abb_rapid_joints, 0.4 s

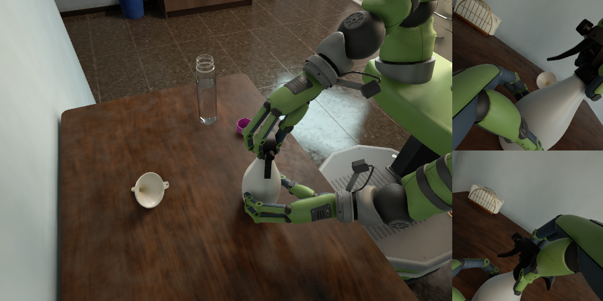R joints -64 52 -44 96 -61 9 86, 704 95 925, 29 3 -96, 95 11 29, 29, tips 15 21 147, 24 64 144, 6 65 143. L joints 8 45 0 115 140 48 -109, 702 105 809, 32 -87 -37, -94 -34 0, 83, tips 15 7 146, 23 -91 144, 7 -91 144. Torso joints 353. Camera 924 433 1345, -24 -63 -73, -93 36 0
T_ROB_R: MoveAbsJ [-64.0,51.5,-44.1,95.7,-60.9,8.6,86.0], vmax, fine, tool0;
T_ROB_R: g_MoveTo 28.5;
T_ROB_R: Set_thumb [15.0,21.1,146.9];
T_ROB_R: Set_index [23.8,64.4,143.6];
T_ROB_R: Set_middle [5.6,64.8,143.4];
T_ROB_L: MoveAbsJ [7.9,45.4,-0.4,115.2,140.1,47.9,-109.1], vmax, fine, tool0;
T_ROB_L: g_MoveTo 82.5;
T_ROB_L: Set_thumb [14.5,6.6,146.0];
T_ROB_L: Set_index [23.2,-90.8,143.8];
T_ROB_L: Set_middle [6.5,-91.1,144.3];
Set_torso [352.6];

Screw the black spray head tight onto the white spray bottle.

T_ROB_R: MoveAbsJ [-65.5,53.1,-45.1,94.7,-59.0,12.2,88.4], vmax, fine, tool0;
T_ROB_R: g_MoveTo 13.6;
T_ROB_R: Set_thumb [16.9,35.0,146.9];
T_ROB_R: Set_index [21.4,53.1,139.7];
T_ROB_R: Set_middle [5.6,59.2,141.4];
T_ROB_L: MoveAbsJ [7.9,45.5,-0.4,115.1,140.2,47.8,-109.0], vmax, fine, tool0;
T_ROB_L: g_MoveTo 67.6;
T_ROB_L: Set_thumb [14.8,-8.7,148.9];
T_ROB_L: Set_index [22.5,-79.1,143.5];
T_ROB_L: Set_middle [6.1,-81.2,143.1];
